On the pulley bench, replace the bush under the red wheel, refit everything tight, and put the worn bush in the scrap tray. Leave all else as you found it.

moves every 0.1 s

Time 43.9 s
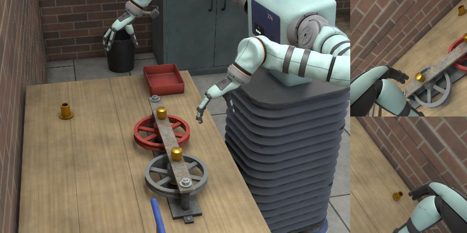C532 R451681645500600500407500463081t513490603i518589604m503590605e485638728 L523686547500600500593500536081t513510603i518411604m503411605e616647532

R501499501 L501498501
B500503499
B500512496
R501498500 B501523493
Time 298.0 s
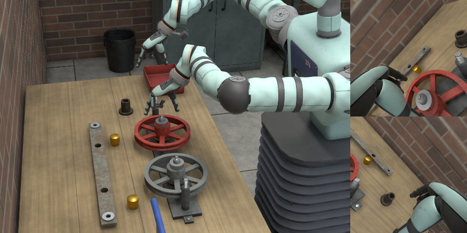C532 R476699649499600500402499479058t513492604i513588604m505537563e548648710 L485711592500600500598500521057t513507604i513412604m505463563e534659526

R501498499500499500500t500512495i500489496 L494491478t500486494i500511497
Rt500513489i500488492 L489492462t500487488i500511493
Rt500509491i500490490 L485494449t500491490i500511488
Rt500511499i500489499m500500499 L482497442t500491500i500512498m500500498
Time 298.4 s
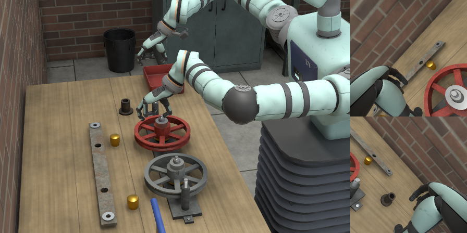C532 R476699649500600499402500478034t513508595i513572597m505537563e548648710 L479708574500600500598500521034t513492594i513428596m505463563e536658514

R500498498t500500498i500500498m500500499 L482498440t500500499i500499499m500500499
R492500492t500502497i500498497m501500500 L482498440t500499498i500501497
R482503484500501500500t501514495i502486495m500500499 L482499441t501488495i502513495m500500499e514502469
R468506473t502527492i504472490m500500497 L481499441t502474492i504528489m500500497
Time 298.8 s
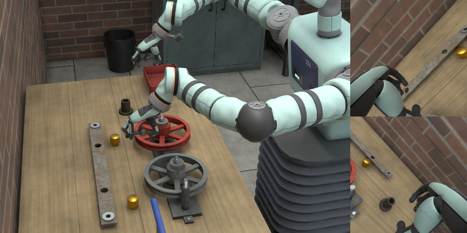C532 R470700644500600499402500479022t513516593i514563595m506537562e543651708 L470708548500600500598500521023t513485593i514437594m505463561e542660497

R457507465t500497498i500503497m500500501e455520464 L481498440t500503498i500497497m500500501
R453509460 L481499440
R453508459t499482501i497519501m500500502 L482499440m500500502
R453508460 L482498441m500500501
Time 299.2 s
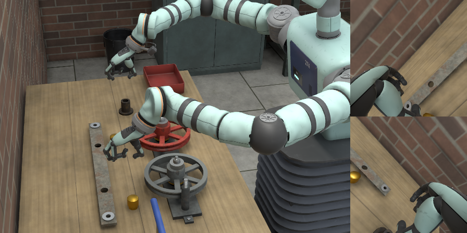C532 R448704627501600500402501479030t513511591i513569592m506537562e524659690 L461709522501600500598499521030t513490591i513431592m505463562e548662488

R454512461 L483501442
R458524465 L484514447
R465535471 L487529455
R476543481 L491539470499500501500
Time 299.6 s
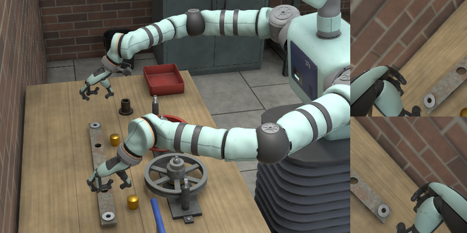C532 R431717613501600500402501479032t513509591i513570592m505537562e513668666 L454718500501600501598499521032t513491591i513430592m505463562e549667486

R487545489 L496541485
R496536496 L500533495
R500523500 L501522499
R501511501 L502510501
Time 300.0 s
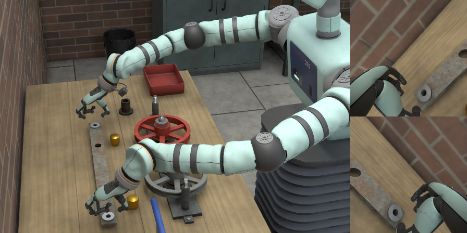C532 R428731611500600500402500479033t513509591i513570592m505537562e513676658 L453731497501600500598499521032t513491591i513430592m505463562e549675489

hold
hold
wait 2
R502498501
R502498502 L501497503
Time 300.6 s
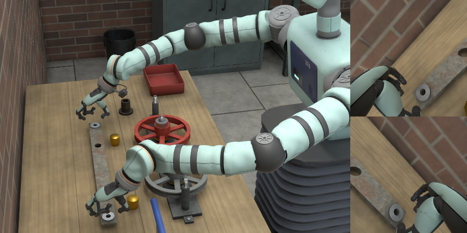C532 R428732611500600500402500479033t513509591i513570592m505537562e513677658 L453731497500600500598500521032t513491591i513430592m505463562e549675489

R502498502
hold
hold
R503504501 L502505501e497501505
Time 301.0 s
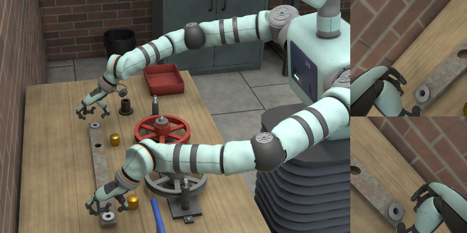C532 R428732611500600500402500479033t513509591i513570592m505537562e513677658 L453731498500600500598500521032t513491591i513430592m505463562e548675490

R504510502 L502511501
R504513501 L502514501
R502513500 L502514501
R502511501 L502512500
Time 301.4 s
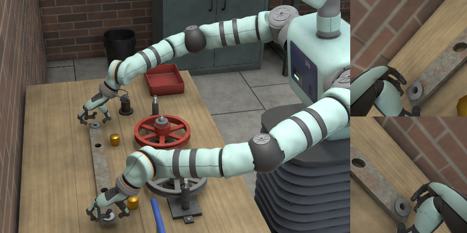C532 R429737612500600500402500479033t513509591i513570592m505537562e513680658 L453737498500600500598500521032t513491591i513430592m505463562e548678491

R502508500 L502509500
R502504500
hold
hold
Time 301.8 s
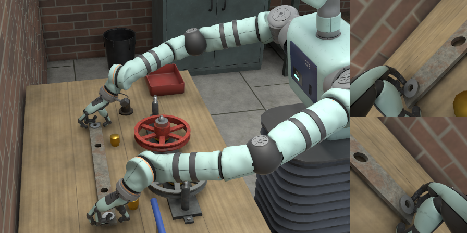C532 R429740612500600500402500479033t513509591i513570592m505537562e514681657 L453740498500600500598500521032t513491591i513430592m505463562e548679492

L502498501
Rt500503499i500497499 Lt500497500i500503500
Rt501505499i501495499 Lt500495500i500505500
Ri501495500 Li500505500
Rt501505500i501495500 Li500505500
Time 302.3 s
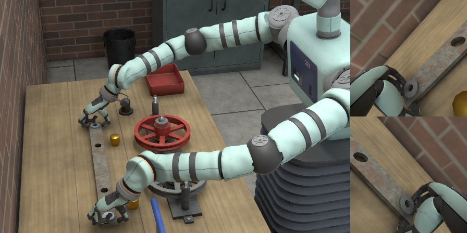C532 R429740612500600500402500479026t513513590i513566591m505537562e514681657 L453740498500600500598500521026t513487591i513434592m505463562e548679492

Rt500504500i500495500 Lt501496500i501505500
Ri499500500 Li501505500
Rt499501499i500497499 Lt501497499i500500499
Rt501509498i502489497m500500498 Lt500495498i501507497m500500499
Rt501516496i503482493m500500497 Lt500487496i502515494m500500497
Rt502518495i504481492 Lt501481494i503520491
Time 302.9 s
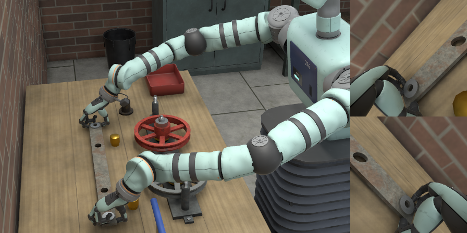C532 R429740612500600500402500479021t513516590i514562591m505537560e514681657 L453741498500600500598500521021t513484590i514438591m505463561e548679492

Rt502519494i504481491m500500497 Lm500500497
Rt502520494i503481492m500500497 Lt502481494i504520492m500500497
hold
R503498500500500500500m500500497 Lm500500497
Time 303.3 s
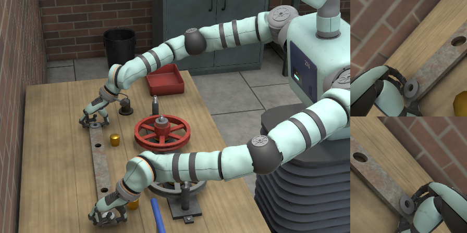C532 R429740612500600500402500479021t513517590i514562591m505537557e514681657 L453740498500600500598500521021t514484591i515438591m505463557e548679492

hold
R502498500
Rm500500498 Lm500500498
L502498501
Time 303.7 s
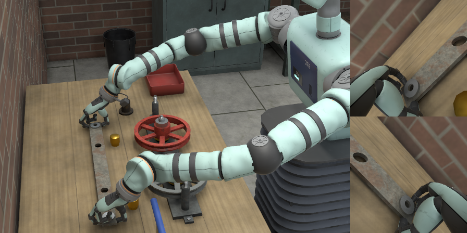C532 R429740612500600500402500479021t513517590i514562591m505537555e514681657 L453740498500600500598500521021t514484591i516438591m505463555e548679492

hold
Rm500501498 Lm500499498
R502497500
R502495500 L502495501
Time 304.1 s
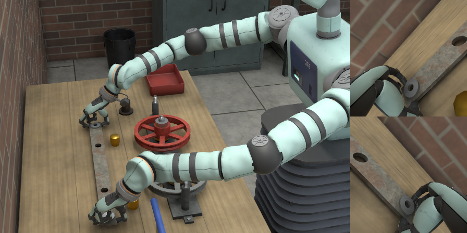C532 R429740612500600500402500479021t513517591i514562591m505538553e514681657 L453740498500600500598500521021t514484591i516438591m505462553e548679492

R502493500 L502492501
R502493500
hold
L504494502
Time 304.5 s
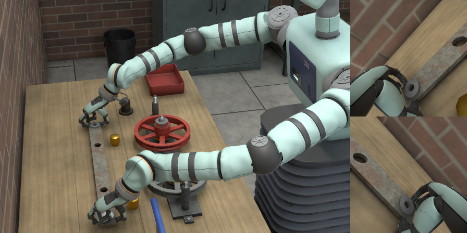C532 R429740612500600500402500479021t513516591i514562591m505538552e513681657 L452740498500600500598500521021t514484591i516438592m505462553e548679492

hold
R503495500
R503494500 L503495501
R503486500e498492497 L503487501t502480493
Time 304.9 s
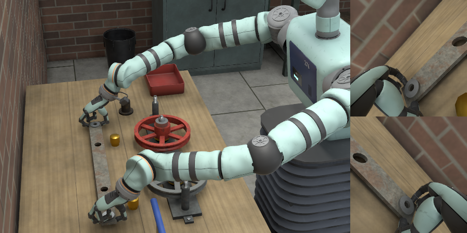C532 R429739612500600500402500479021t513516591i514562591m505538552e513681657 L453739498500600500598500521021t514484591i516438592m505462553e548678491

R503476500 L503476501
R504462501 L504463502
R506454501 L506454502
R510451502 L510450503
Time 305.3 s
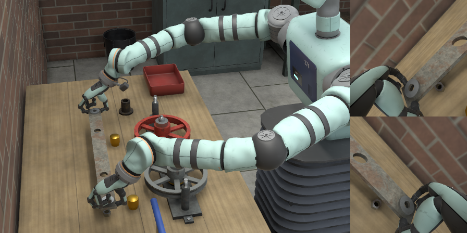C532 R430724612500600500402500479021t513516591i514562591m505538552e513674662 L453724498500600500598500521021t515484591i516438592m505462553e549672488

R515453503 L515452504
R523458504 L523457506e512478482
R530463505e505481524 L531464507e517480479
R538474507e509484527 L538475509e521485478
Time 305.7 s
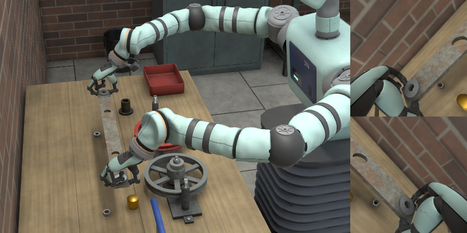C532 R440708614499600500402499479021t513516591i514562591m505538552e515665672 L464709500499600499598501521021t514484591i516438592m505462553e556663478

R543484509e512489529 L543484510e524489479
R546492509e513492528 L546492511e524492481
R546495509 L546496511e525493482
R546497509 L546498510e523493485
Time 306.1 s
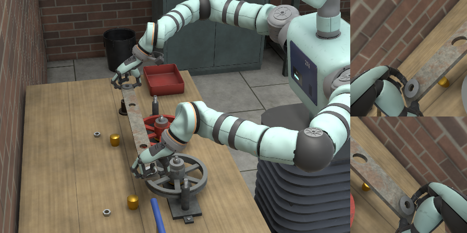C532 R459706618499600499402499479021t513516591i514562591m505538552e521660686 L483707504499600499598501521021t514484591i516438592m506462553e568658468

R546498509 L545498510e524493486
R545502509 L545501511e521495489
R541504508 L541503510e520496490
R530507506 L530507507e513499494
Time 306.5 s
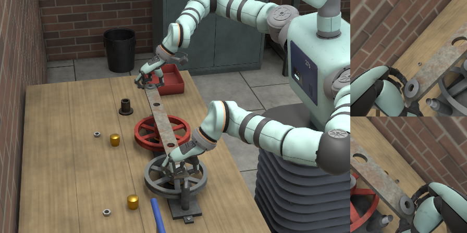C532 R477709622499600499402499479021t513516591i514562591m505538552e529658696 L501709508499600500598501521021t514484591i516438592m505462553e579655462

R517508503 L517508505
R507505501 L508505503
Rt504519493
hold
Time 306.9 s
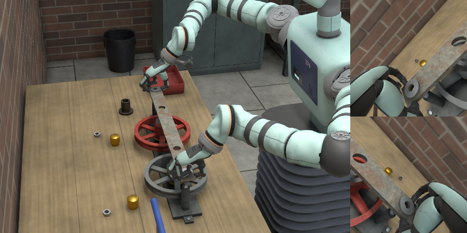C532 R479712622500600499402500479021t513516591i514562591m505538552e530658697 L503711508500600500598500521021t514484591i516438592m506462553e581656462

Lt503480493
R503497500 L502497501
R502499500 L501499501
R501501499 L500501501
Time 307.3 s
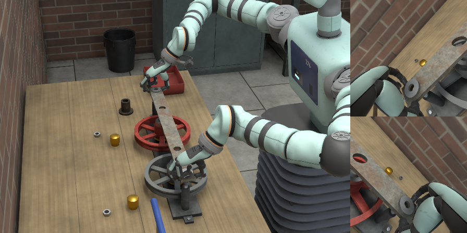C532 R479712622500600500402500479021t513516591i514562591m505538552e530659697 L503712508500600500598500521021t515484591i516438592m505462553e581656462

R501502499 L500502501
R501503500 L501502501
R501504500 L501503502
R502505499 L501505502
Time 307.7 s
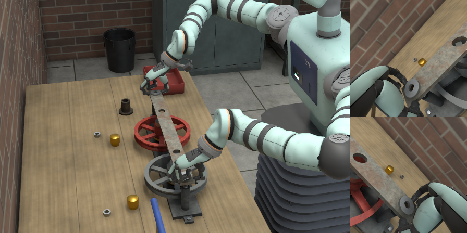C532 R479715622500600500402500479021t513516591i514562591m505538552e530660697 L503715508500600500598500521021t515484591i516438592m506462553e580658462

R502505499 L502506501
R502506499 L502505501
R502506500 L501505501
R502506500 L501506501
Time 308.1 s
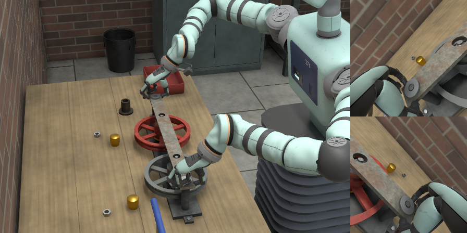C532 R479718622500600500402500479021t513517591i514562591m505538552e530662697 L503718508500600500598500521021t515484591i516438592m505462553e580660462

R502505499 L501505502
R502505499 L501504502
L502502501
hold
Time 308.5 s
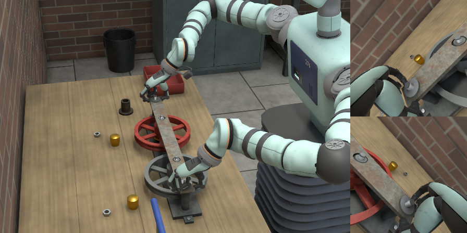C532 R479721622500600500402500479021t513517591i514562591m505538552e530664697 L503721508500600500598500521021t515484591i516438592m505462553e580661462

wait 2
R502499499t502510497i502490497 L501499501t501490497i500511496
R502499500500499500500t500501500i500499500 L501499501500499500500t499500500i500501500
Rt500499500i500501500 L501499501t500501500i500499500
Rt500498500i500501500 Lt500501500i501499500
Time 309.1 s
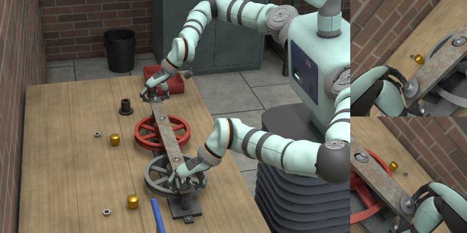C532 R479721622500600499402500478023t513516591i513565592m505538552e530664697 L503721508500600500598500522023t514485591i515437592m506462553e579662462

Rt499498500i500501500 Lt500502500i501499500
R501498500t499497500i500501500 L501498500t499503500i500498500
R501491500t499493502i499506501m500499504 L501491500t499508502i498492501m500501503
R501482500500501501500t500494501i499506501m500500505 L501482501500501500500i497492500m500500505
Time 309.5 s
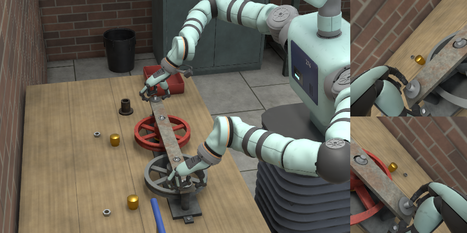C532 R479719622500600500402500479030t512511592i513569592m505537554e530663697 L503719508500600500598500521031t514490592i515431593m506463554e579661462

R501474500m500500506 L501474501t499504500i497495500m500500506
R498472499i500501500m500500505 L498471500i499500499m500500505
R480480491500497500500m500500504 L478480499500498500500t499499499m500501504
R460490482500494499500m500499504 L455491499500495500500t500499500i500501500m500501503
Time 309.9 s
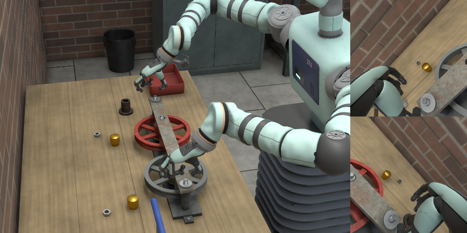C532 R473710620500600500403500476034t513508592i512571593m505537560e528660695 L497710508500600500597500523034t513493592i513429592m505463560e577657463

R448496477500493499500 L442497499500493500500m500500502
R444499475500492501500 L437498499500491501500
R444499475500490502500 L438499499500490501500m500500501e455507536
R446501475500490501500 L440501500499491501500
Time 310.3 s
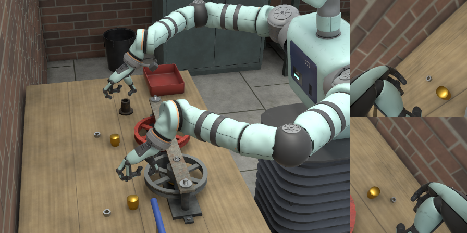C532 R448710609501600500407501463034t512508592i512571593m505536562e518664679 L469710508501600501593498536033t513492592i513429592m505463562e558661476

R451514477500490501500 L445513500499491502500
R458529480500491502500 L452528500499491502500
R472540487500492502500 L467539499499492502500
R485543494500493502500 L483543500499493502500
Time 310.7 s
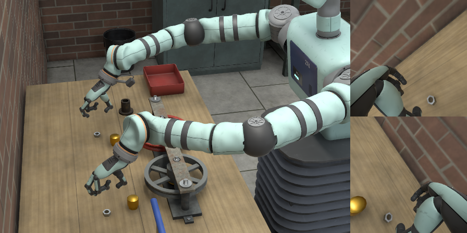C532 R433721602501600500412501453034t512508592i512571593m505536562e512673658 L451721508501600501589499546033t513492592i513429592m505463562e544669495

R495534498500496502500 L494535500499495502500
R501523500500498501500 L500523500499497501500
R502510500 L502510500
L503503500
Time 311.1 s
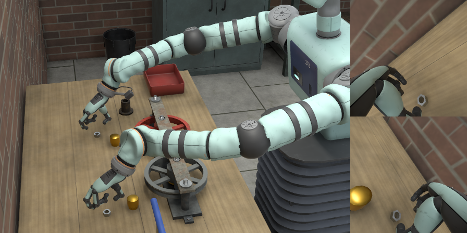C532 R431733601500600500414500449034t512508592i512571593m505536562e513679653 L449733508500600500586500550033t513492592i513429592m505463562e542675502

R502499500
hold
hold
hold
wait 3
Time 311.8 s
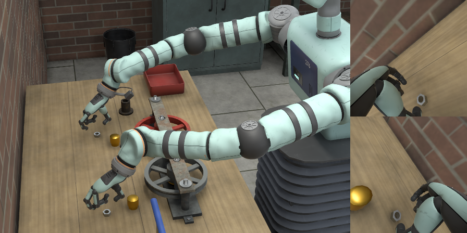C532 R431733601500600500414500449034t512508592i512571593m505536562e513679653 L449733508500600500586500550033t513492592i513429592m505463562e542675501

R502505500500501500500t501505499i501495499 L503506500500498500500t500495498i500505499
R502513500500502500500 L503513501500497500500
R502516500500502501500 L503515501
R502514501t500503499i500496499 L503514500500499500500t501495500i501505500
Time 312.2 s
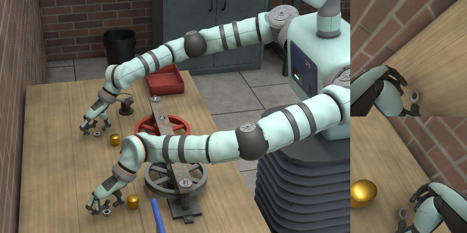C532 R431739601500600500413500451027t513512591i513566592m505536562e513681651 L450739508500600500585500553026t513487590i513434592m505463562e542677503

R502510501500501500500t500505500i500495500 L503510500t501495500i501505500
R502506500t500504500i500495500 L503505500500499501500i501505500
Ri500495500 L502501501i500505500
Rt501502500i501495500 Li500505500
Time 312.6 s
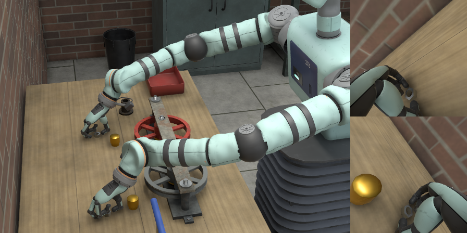C532 R431742601500600500413500451020t513516591i514561592m505536562e514683650 L450742508500600500584500554018t514483591i514440592m505463562e542680505

Ri501495500 Li500505500
Rt501502500i501495500 Lt500498500i501505500
Rt500504500i500495500 Lt500496500i500505500
Ri500495500 Lt500496500i500505500
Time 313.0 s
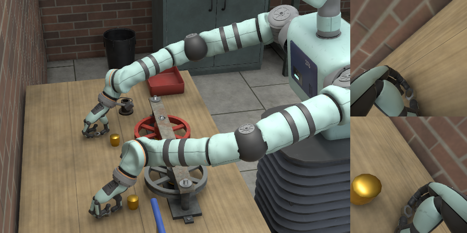C532 R431742601500600500413500451014t514519591i515555592m505536562e514683650 L450742508500600500584500554013t514480591i515446592m505464562e542679505

Rt500504499i500495500 Lt501496500i501505500
Rt500504499i500495500 Lt501496500i501505500
R503498501t501504500i501495500 Lt501496500i501505500
Rt500500499i500499499 Lt500499499i500502499
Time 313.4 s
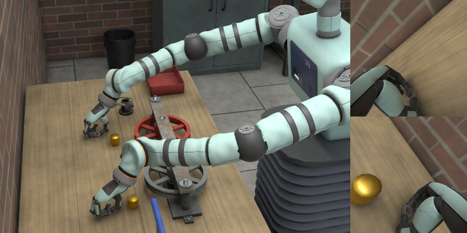C532 R431742601500600500413500451009t514523591i515551592m505536562e514683650 L450742508500600500584500554008t515477591i515450593m505463562e542679505

Rt500502499i501496498m500500499 Lt500497498i501504497m500500498
Rt500506497i501494496m500500497 Lt500493496i501507495m500500497
Rt500507497i501493496 Lt500493497
Rt500507497i501492496m500500497 Lt500493497i501509496m500500497
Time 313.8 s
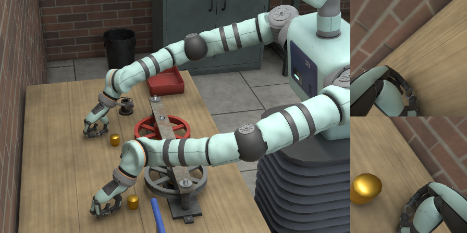C532 R431742601500600500413500451008t515524590i515551592m505536560e514683650 L450742508500600500584500554007t515476590i515449592m506463560e542679505

Ri502491496m500500497 Lm500500497
R502497500 L503497500
R502491500m500500497 L502491500
R502483500 L502483500m500500497
